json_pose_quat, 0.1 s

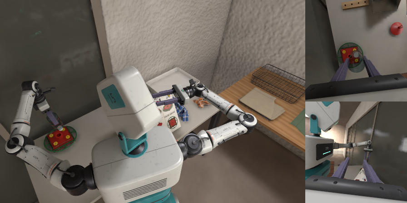R 362 -191 400, 1 100 0, 100 -1 0, 55. L 555 382 242, 0 -10 -100, -94 -33 3, 56. Base. Camera -359 70 1120, 69 -23 -69, -32 -95 0
{"right": {"position": [0.362, -0.191, 0.400], "rotation": [0.498, -0.501, -0.499, -0.502], "gripper": 0.055}, "left": {"position": [0.555, 0.382, 0.242], "rotation": [0.039, 0.816, -0.576, 0.030], "gripper": 0.056}, "base": [0.000, 0.000, 0.000]}

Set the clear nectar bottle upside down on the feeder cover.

{"right": {"position": [0.361, -0.192, 0.401]}, "left": {"position": [0.580, 0.403, 0.212], "rotation": [0.012, 0.819, -0.573, 0.011], "gripper": 0.046}}
